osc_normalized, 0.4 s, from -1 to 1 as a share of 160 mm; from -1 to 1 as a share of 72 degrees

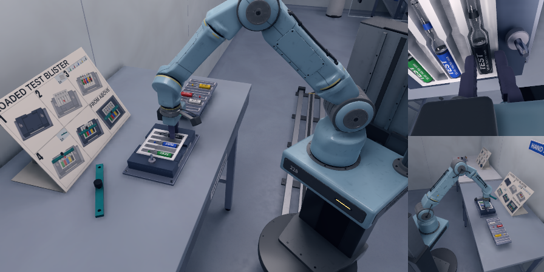R 449 -355 58, 0 0 -100, -81 -59 1, 23. Base. Camera 860 364 680, -48 -64 -61, -80 60 0

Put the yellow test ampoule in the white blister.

[-0.004, -0.005, 0.062, 0.000, 0.000, 0.000, 0.37, 0.000, 0.000, 0.000]
